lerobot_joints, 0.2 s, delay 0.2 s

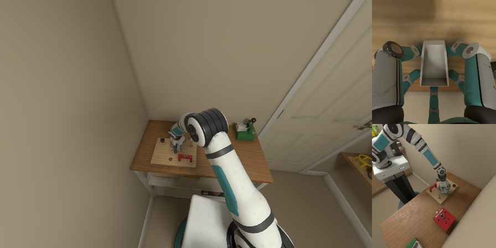R joints -43 52 92 -26 23 21, 553 405 49, 30 5 -95, 67 70 25, 66, tips 0 -46 147, 44 -14 147, 22 30 147, -24 33 147, -34 -11 147. Torso joints 822. Base. Camera 19 210 887, 65 17 -74, 25 -97 0
{"j1.pos": -43.2, "j2.pos": 52.1, "j3.pos": 92.3, "j4.pos": -26.1, "j5.pos": 22.6, "j6.pos": 21.2, "grip.pos": 41, "thumb_x.pos": 0.0, "thumb_y.pos": -45.5, "thumb_z.pos": 146.6, "index_x.pos": 43.6, "index_y.pos": -14.0, "index_z.pos": 146.8, "middle_x.pos": 21.5, "middle_y.pos": 29.6, "middle_z.pos": 146.7, "ring_x.pos": -23.6, "ring_y.pos": 32.5, "ring_z.pos": 146.6, "little_x.pos": -33.6, "little_y.pos": -10.9, "little_z.pos": 146.9, "t1.pos": 822.5, "forward.pos": 0.0, "left.pos": 0.0, "turn_left.pos": 0.0}

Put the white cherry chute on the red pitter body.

{"j1.pos": -43.1, "j2.pos": 51.8, "j3.pos": 92.4, "j4.pos": -26.0, "j5.pos": 22.8, "j6.pos": 21.0, "grip.pos": 28, "thumb_x.pos": 0.0, "thumb_y.pos": -31.0, "thumb_z.pos": 142.6, "index_x.pos": 22.9, "index_y.pos": -7.8, "index_z.pos": 140.7, "middle_x.pos": 9.6, "middle_y.pos": 13.1, "middle_z.pos": 138.8, "ring_x.pos": -10.9, "ring_y.pos": 15.1, "ring_z.pos": 139.5, "little_x.pos": -14.0, "little_y.pos": -5.0, "little_z.pos": 138.9, "t1.pos": 822.5, "forward.pos": -0.1, "left.pos": 0.0, "turn_left.pos": 0.0}
